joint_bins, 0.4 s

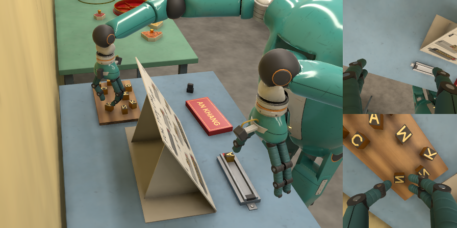R joints 79 56 -71 58 90 -84 -107, 579 -358 60, -1 0 -100, -57 82 1, 33, tips 0 -25 145, 12 24 147, -12 25 147. L joints 89 68 -58 80 -85 105 -57, 516 323 255, 0 0 -100, 0 -100 0, 126, tips 0 75 145, 12 -74 147, -12 -74 147. Torso joints 485. Base. Camera 1024 789 836, -43 -70 -57, -86 50 3

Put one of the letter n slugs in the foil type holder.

122 123 128 124 125 135 128 66 128 128 128 128 128 128 128 128 128 128 128 128 128 128 128 128 255 128 128 128 128 128 128 128 128 128 128 128 128 128
